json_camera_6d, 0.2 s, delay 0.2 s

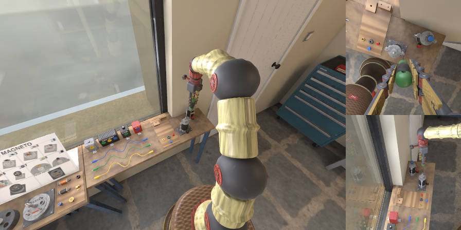R 130 -85 926, 1 65 76, 66 -58 48, 31. Camera 952, 0 -65 -76
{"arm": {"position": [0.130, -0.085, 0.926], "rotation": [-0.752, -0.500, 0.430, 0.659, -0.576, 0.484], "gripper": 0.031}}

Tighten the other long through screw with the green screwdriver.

{"arm": {"position": [0.128, -0.085, 0.926], "rotation": [-0.974, 0.174, -0.145, -0.227, -0.743, 0.629], "gripper": 0.018}}
